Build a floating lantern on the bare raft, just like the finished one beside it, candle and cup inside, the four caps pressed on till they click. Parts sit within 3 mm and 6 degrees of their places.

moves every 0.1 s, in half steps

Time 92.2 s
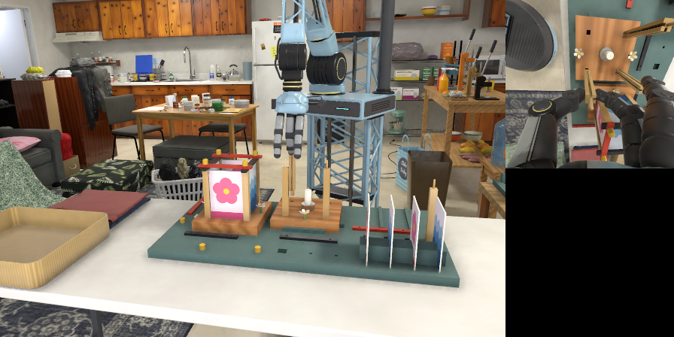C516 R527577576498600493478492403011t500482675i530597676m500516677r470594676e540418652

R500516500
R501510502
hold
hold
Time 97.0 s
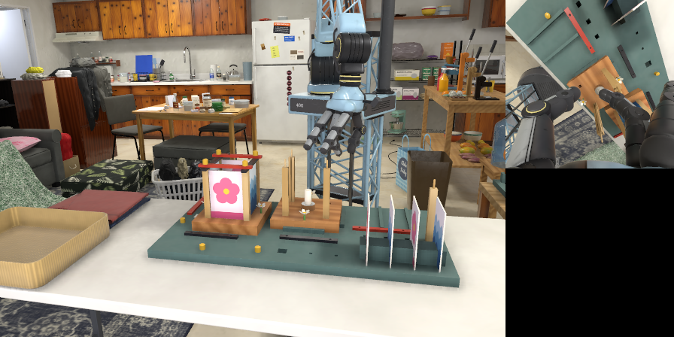C516 R566572547495600497420494441032t500471676i530625657m500527678r470624657e568424634

R590504437499544498500
R589504436499546498500
R588506437500546500500
R590510437500544500500
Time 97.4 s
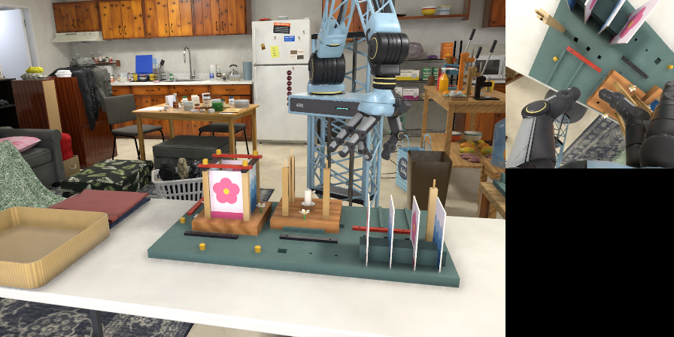C516 R583572535495600499405495468032t500471676i530625657m500527678r470624657e581432624

R590510437497544500500
R586510438497544500500
R581512442499540498500
R573516447499536498500
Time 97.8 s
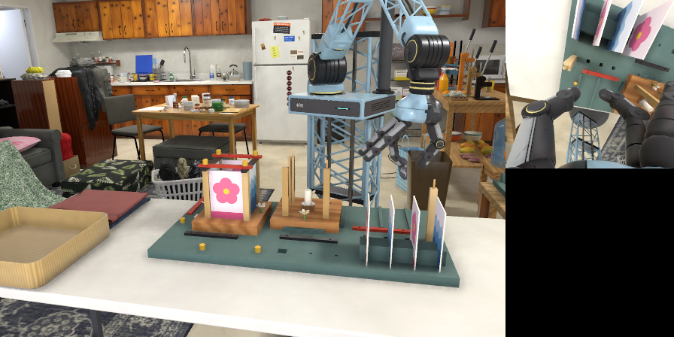C516 R602575521495600501400495502032t500471676i530625657m500527678r470624657e595444615

R557516459497528500500e532544472
R543516471497520500500
R524516482499512498500
R511518492500506500500
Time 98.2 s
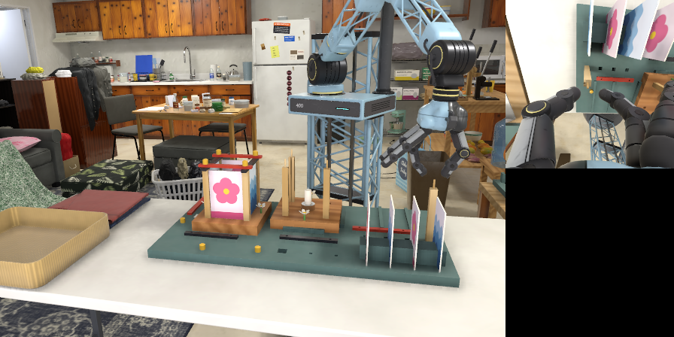C516 R614579512495600501403495522032t500471676i530624657m500527678r470624657e600452610

R502518499
R500514500
R498510501
R498508501
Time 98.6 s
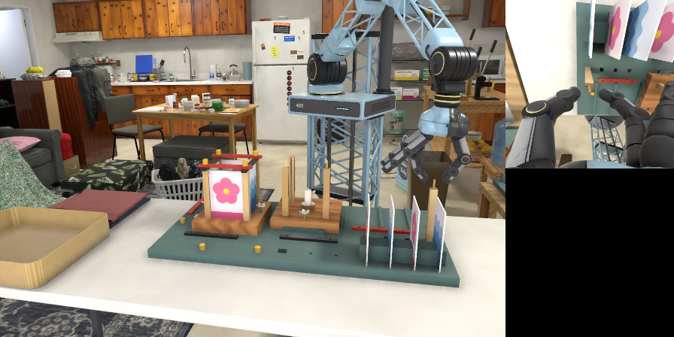C516 R615582512495600502403495523032t500471676i530624657m500527678r470624657e601454609

hold
hold
hold
R498508501
R498518501
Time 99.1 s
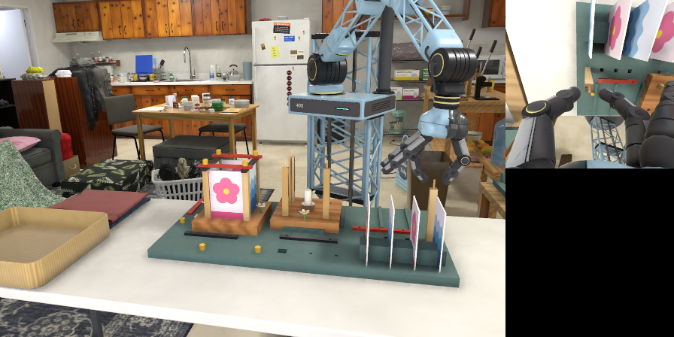C516 R615583512495600501403495523032t500471676i530624657m500527678r470624657e601454609

R498530501
R498538501t500502500m500498500
R498536501t500504499m500495499r500499501
R498526501t500502500m500498500r500500499
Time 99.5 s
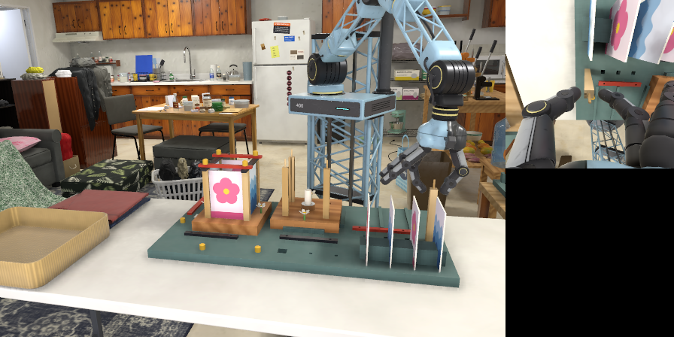C516 R614591512495600502403495523029t500473676i530624657m500525678r470624657e602458606

R500516500r500500499
R500508500r500501499
hold
hold
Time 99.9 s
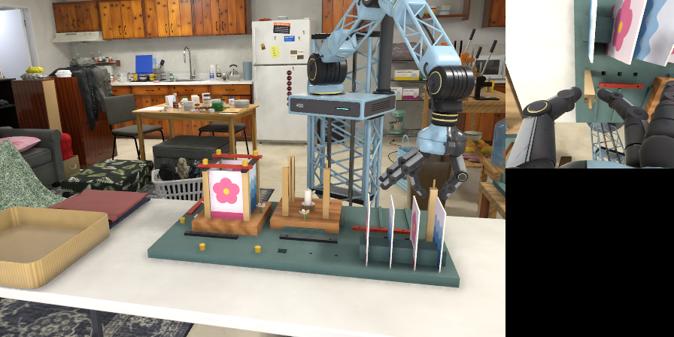C516 R614593512495600501403495523028t500473676i530624657m500524678r470625656e602459606

Rt500502500m500498500
Rt500505500m500495500
Rt500505500m500495500
Rt500505500m500495500
Rt500505500m500495500
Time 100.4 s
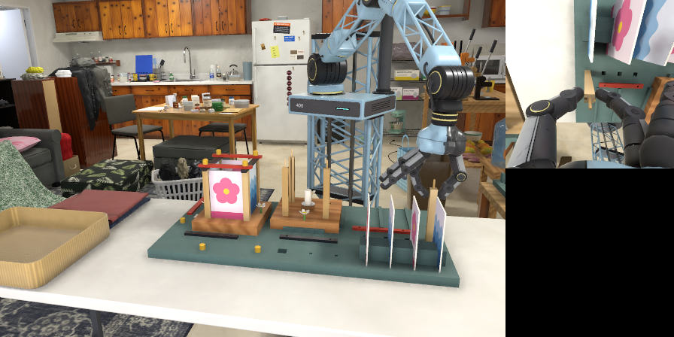C516 R614593512495600501403495523018t500478676i530624657m500519678r470625657e602459606

Rt500505500m500495500
Rt500501499m500498499
Rt500510496i500498502m500484493r500496503
Rt500519491i500495505m500470485r500493506
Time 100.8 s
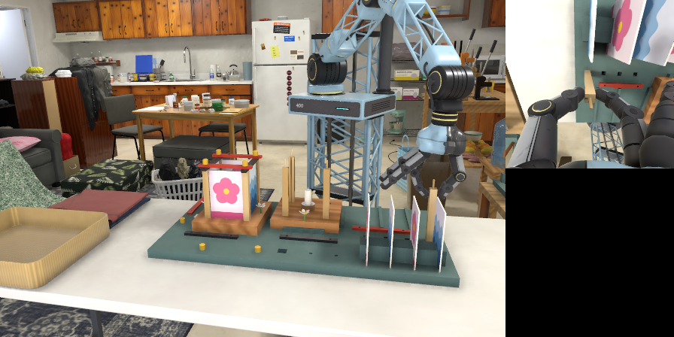C516 R614593512495600501403495523014t500480676i530624657m500517678r470624657e602459606

Rt500526488i500492507m500462479r500493506
Rt500525488i500492507r500492506
R500494503i500492506r500492506
R500488503i500492506r500492506
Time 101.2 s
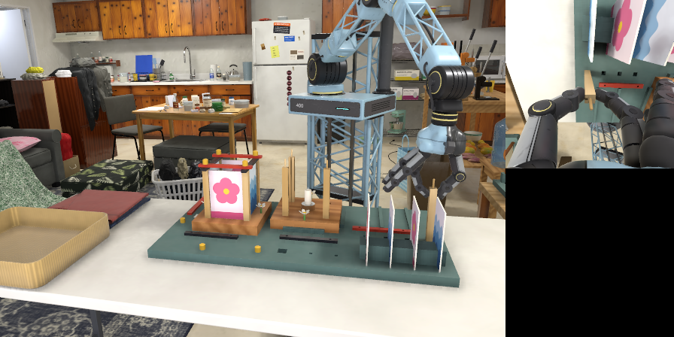C516 R614593512495600501403495523011t500482675i530615665m500516677r470615665e602459606

R500478500i500493505r500492505
R500472500i500493504r500492505
R500472500i500497502r500492505
R500476500i500497502r500492505
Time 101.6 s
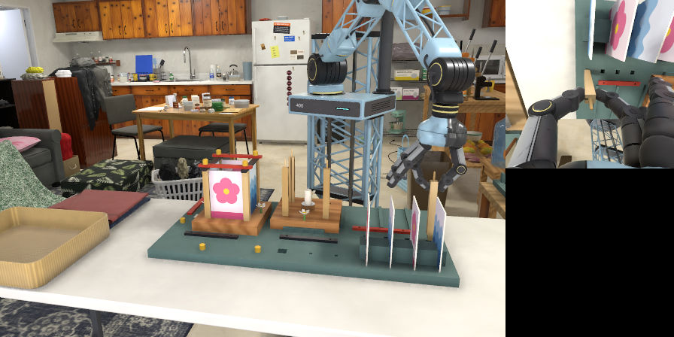C516 R615588512495600501403495523011t500482675i530607671m500516677r470605671e602456608

R500484500i500495503r500491504
R498490501i500497502r500494503
Rr500495502
Ri500499500
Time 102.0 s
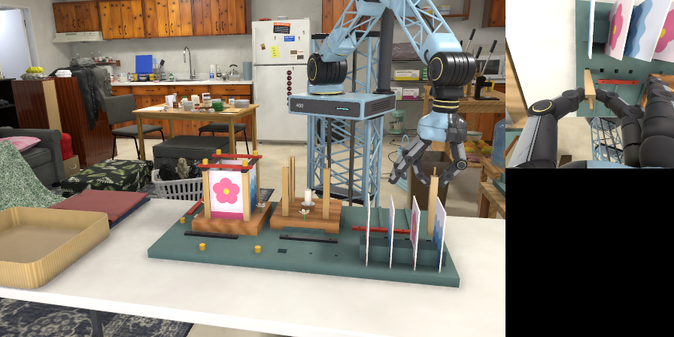C516 R614585512495600501403495523011t500482675i530604672m500516677r470597675e601455608

R500500500i500500499
Ri500499500
R498496501i500496502
R497484502499496498500i500494503
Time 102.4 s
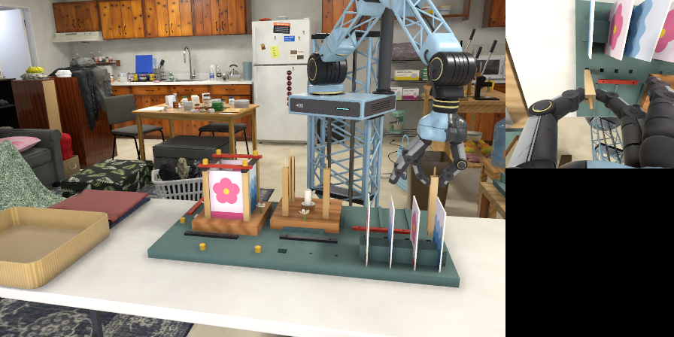C516 R614585512495600501403495523011t500482675i530602673m500516677r470595676e601455608

R495472506499490498500
R484468516500478500500
R476468522500464500500i500497501
R466470532500450500500
